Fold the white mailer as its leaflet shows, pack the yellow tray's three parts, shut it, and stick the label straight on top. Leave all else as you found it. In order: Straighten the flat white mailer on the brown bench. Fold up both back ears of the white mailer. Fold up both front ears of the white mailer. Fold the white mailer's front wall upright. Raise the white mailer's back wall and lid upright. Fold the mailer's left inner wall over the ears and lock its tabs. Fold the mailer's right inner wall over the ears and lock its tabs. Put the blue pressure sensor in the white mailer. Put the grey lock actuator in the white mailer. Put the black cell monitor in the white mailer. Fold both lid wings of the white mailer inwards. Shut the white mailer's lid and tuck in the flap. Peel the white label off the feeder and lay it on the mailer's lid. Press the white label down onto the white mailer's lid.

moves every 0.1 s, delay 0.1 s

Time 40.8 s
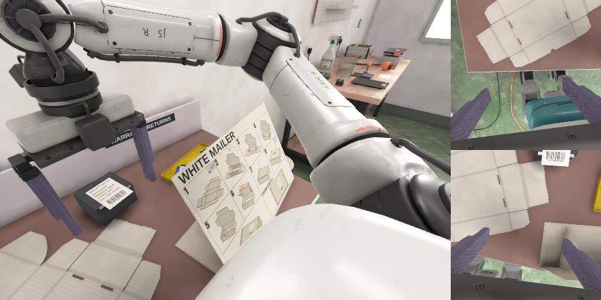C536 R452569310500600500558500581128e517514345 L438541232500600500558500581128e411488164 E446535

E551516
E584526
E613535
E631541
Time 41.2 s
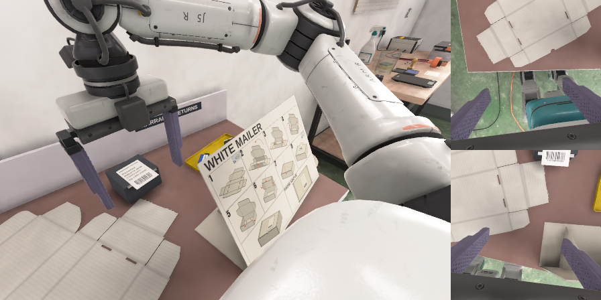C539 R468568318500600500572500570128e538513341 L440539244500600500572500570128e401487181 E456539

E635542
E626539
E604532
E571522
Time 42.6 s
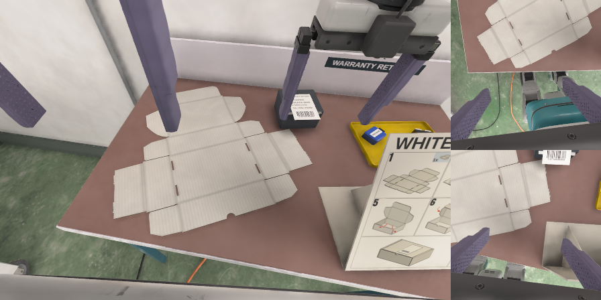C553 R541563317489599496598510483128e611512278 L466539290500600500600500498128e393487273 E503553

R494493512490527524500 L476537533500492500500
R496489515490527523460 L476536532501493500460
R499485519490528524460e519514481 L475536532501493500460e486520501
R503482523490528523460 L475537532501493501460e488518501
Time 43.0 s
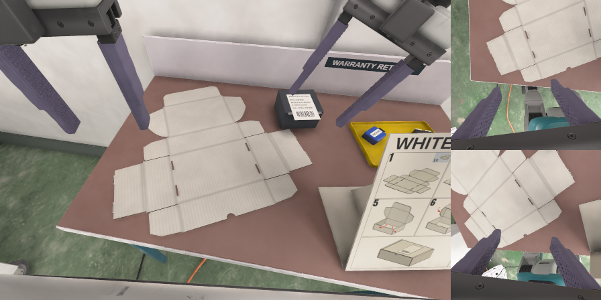C553 R539560321456589493577534447088e618519273 L457554302501600499600499509088e387496275 E503553

R506480525490527523460 L476537532501492501460e491519503
R509478528490527523460 L476537533501492500460e492519503
R514476530490527523460 L475536533501493500466
R519474532490527524500 L475536532501493500500
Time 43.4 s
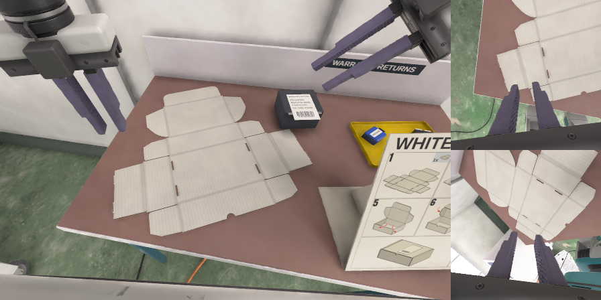C553 R541551332427568506533543416020e625524264 L446571317500600499598500520014e383504276 E503553

R523474533489527524500 L478534530501493500500
R526473534489526524500 L486521519
R529472534489525525500
R534471534489525526500
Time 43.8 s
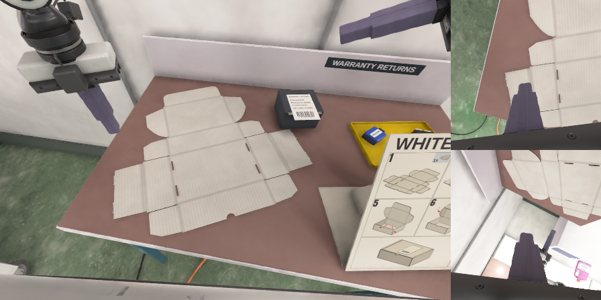C553 R551540347414541530481530406000e630529256 L437584328500600500596500529000e381511277 E503553

R536472534489524526500 L501499500
R536474533488523527500
R536475532488522528500
R535477531488520529500
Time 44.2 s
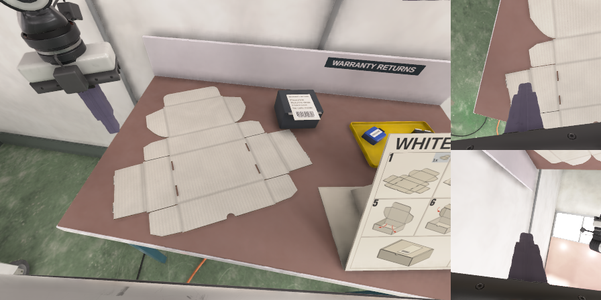C553 R567527362419514557442497418000e632532251 L437584329500600500596500529000e381511277 E503553

R533479530487519530500e501499497 Le500500500
R528482530486517530500
R523485529486515530500
R517490528485514531500
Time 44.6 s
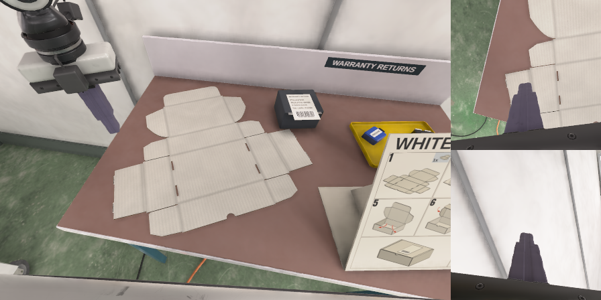C553 R581518376437495577433453442000e632532250 L437584329500600500596500529000e381511278 E503553

R511494527483512531500
R502499526482511531500
R495505526481510531500
R486512524480509530500
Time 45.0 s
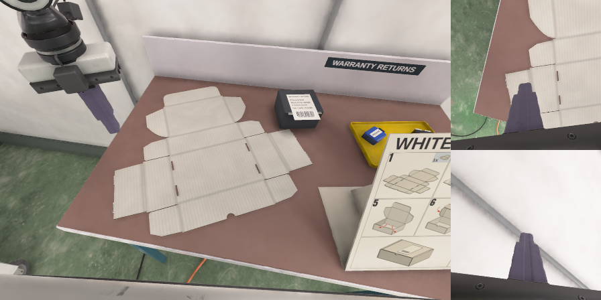C553 R586515388456491589458414471000e631529255 L437584329500600500596500529000e381511278 E503553

R479517521479508529500
R472523517477508528500
R468530514475508527500
R464535508473508525500e472460521
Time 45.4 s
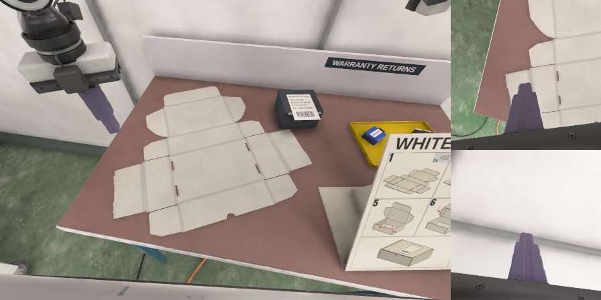C553 R577522398469505595499400505000e624517263 L437584329500600500596500529000e381511278 E503553

R463539502472509523500e467459520
R464542495471511520500e466464518
R466543489471512518500e471479518
R468545482470513516500e479495518
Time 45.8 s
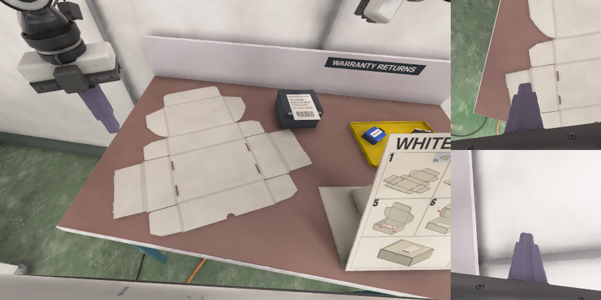C553 R560541398477538589540420545000e609499274 L437584329500600500596500529000e381511278 E503553

R470547475469514514500e485507518
R474545467469516512500
R478541461469518510500
R482535456469519508500
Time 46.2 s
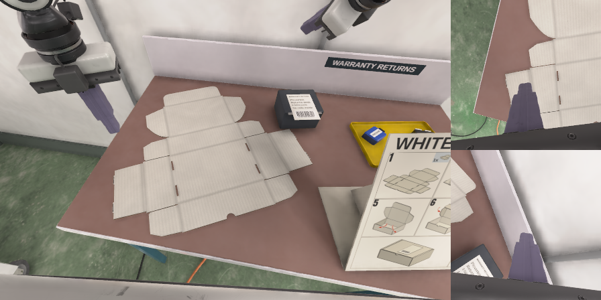C553 R549559388484568572564452560000e603500279 L437584329500600500596500529000e381511277 E503553

R485532451469520506500
R488525447469521504500e477494511
R489518444469522502500e476494510
R490509442470522499500e478496509
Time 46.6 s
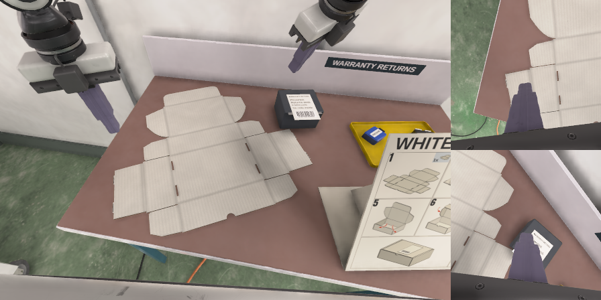C553 R542573367493593537585486551000e594499285 L437584329500600500596500529000e381511278 E503553

R491504445472519498500e480497508
R495501466482511498500
R499500489494504499500
hold
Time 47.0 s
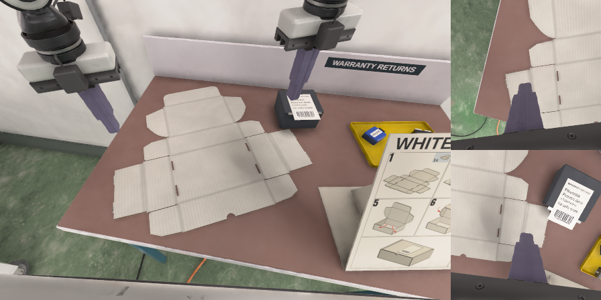C553 R538575345500600501595500530000e586497288 L437584329500600500596500529000e381511278 E503553

hold
hold
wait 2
R501501501
hold
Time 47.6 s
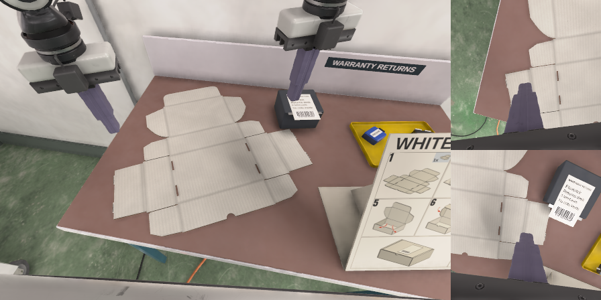C553 R538575345500600500596500529000e586497288 L437584329500600500596500529000e381511278 E503553

hold
hold
R498516513 L498512505
R495531527 L497525511500499500500e504505507
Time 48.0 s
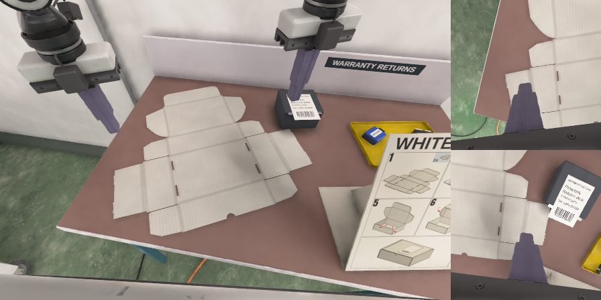C553 R538576346500600501596500529000e586497288 L437585329500600501596499529000e381511278 E503553

R494538533 L496531514
R495537533 L496530512
R495538530 L497529509
R496540526 L498530507
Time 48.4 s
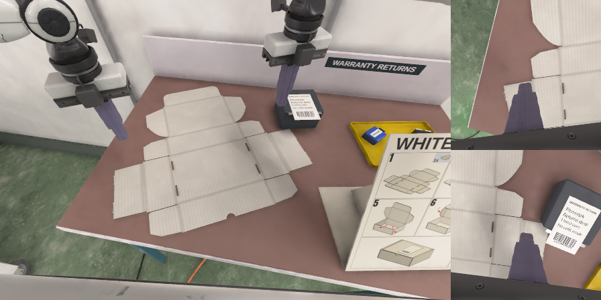C553 R536593360500600499596500529000e576510296 L435598334500600500596500530000e383515281 E503553

R497544519e479531510 L498531506
R498543511e485527507 L499529504500500500500
R499526505e492516504 L499517501
R500508502 L500505500
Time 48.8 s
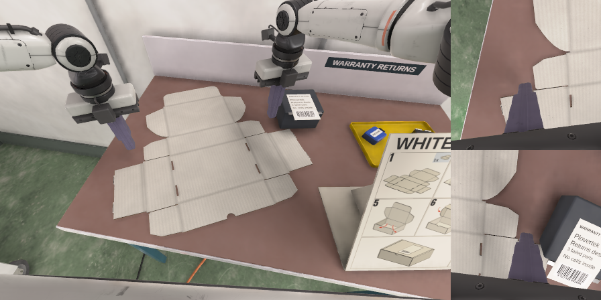C553 R535611366500600499596500529000e567524301 L434611336500600499596500529000e385520284 E503553

hold
R500499500500500500500
hold
hold
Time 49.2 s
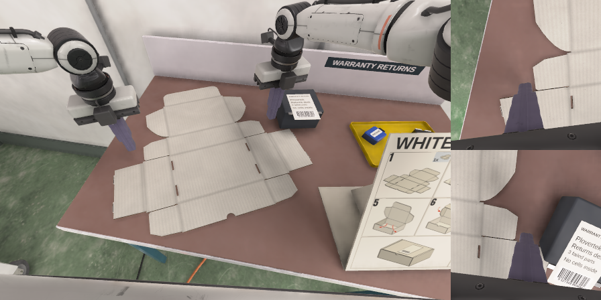C553 R535611367500600500596500529000e566525301 L434611336500600500596500530000e385521284 E503553

hold
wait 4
R498516503 L500517504
R496532506 L500533507e508511510
R496531505 L500531506
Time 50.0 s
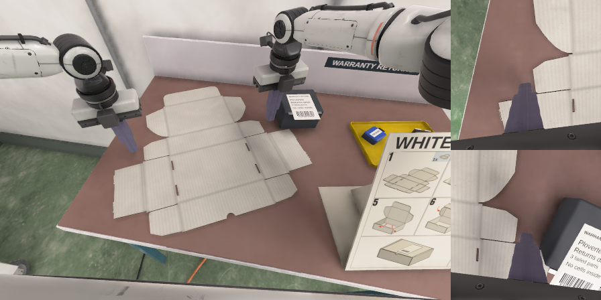C553 R534616368500600500596500529000e565528302 L434616337500600500596500529000e385522286 E503553

R499519502 L500519503
R500508499 L500508500
hold
hold
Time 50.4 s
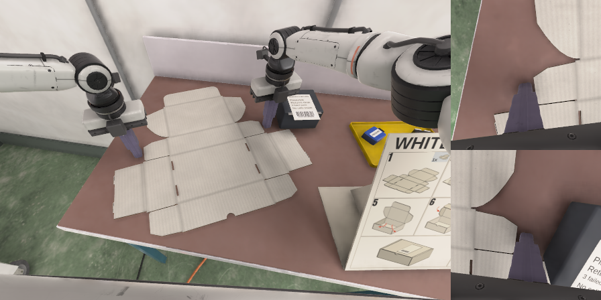C553 R533623369500600500596500529000e561535302 L434623339500600500596500529000e387525288 E503553

R499500500 L500501500
R499499500 L501499500
R497498499 L503499501
R495498499 L505499501
R495499499 L505499501
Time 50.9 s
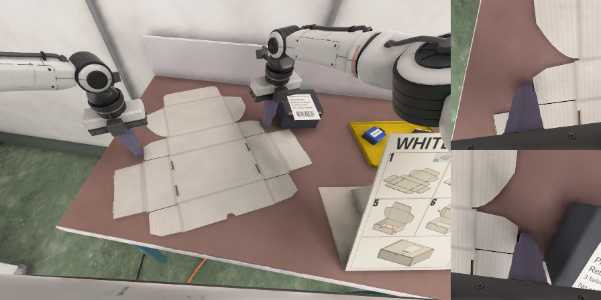C553 R532622368500600500596500529000e561534302 L435622339500600500596500529000e388525288 E503553

R495500497500501500500 L504500502500501500500
R493500489500504500500 L498500504500503500500
R489501479500507501500 L491500507500506500500
R484501470499510501500 L486500509501510499500
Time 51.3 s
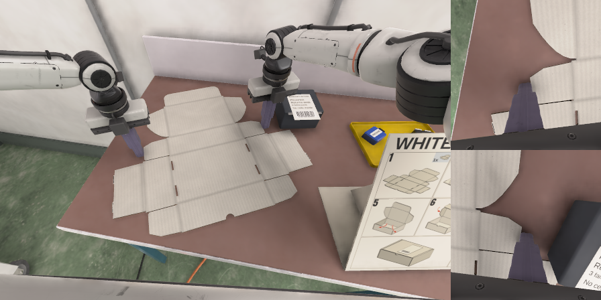C553 R531622365501600501597498525000e565530302 L434622340499600499596501526000e388525289 E503553

R481500464499512501500 L484499510501512499500
R479500463499513502500 L484499510501512499500
R478500463499513502500 L486499510501512498500
R478500463499513502500 L487499509500512498500
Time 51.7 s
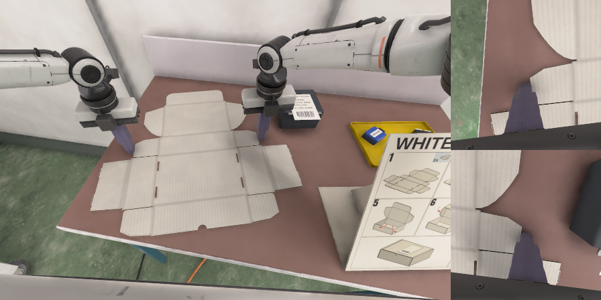C553 R525622351502600501600498507000e571522300 L426623343498600500600502510000e386527287 E503553

R478500464499512503500 L488499508500512498500e498499498
R480500470499510503500 L490499507501512499500
R484499477499507502500 L491499507501511499500
R494499487 L491500504
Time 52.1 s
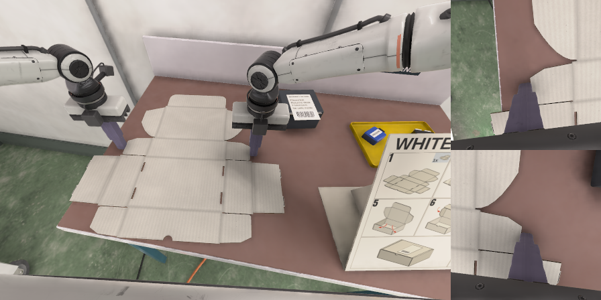C553 R519623339501600501600499491000e572518300 L420623346499600500600501494000e385527286 E503553

R503499495 L491500502500502499500
R505499498499501501500
L498499500
hold
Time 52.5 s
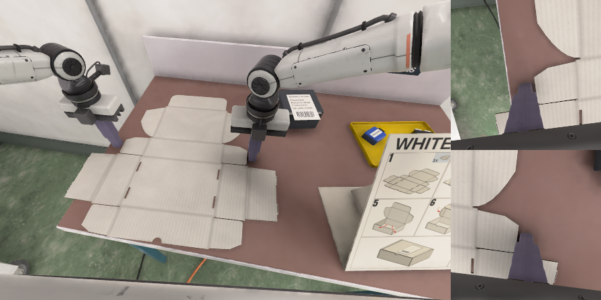C553 R519622335500600500599500488000e573517299 L416622348500600500599500488000e384528285 E503553

hold
R502502501 L501501501
R502502503500499500500 L502501501
R499502503 L504500500
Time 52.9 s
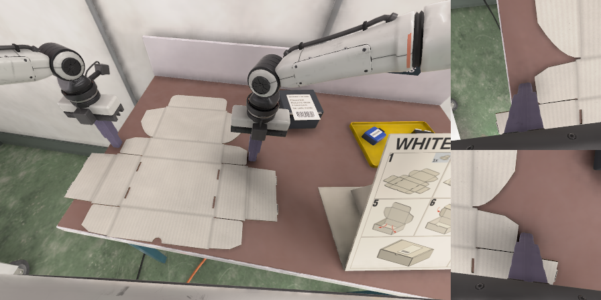C553 R519622335500600500599500488000e573518299 L416622348500600500599500488000e384528285 E503553

R495500501 L506500499
R494500500 L506500499
R495499500 L505499500
R496493500 L504492500
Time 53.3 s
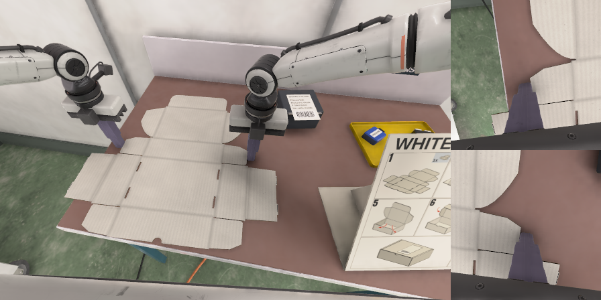C553 R518623336500600500599500489000e572518300 L418623347500600500599500488000e385528286 E503553

R494484501 L506484499
R490477501 L510478499
R487475501e494485497 L512476498500500499500
R487480501e493488498 L513480499
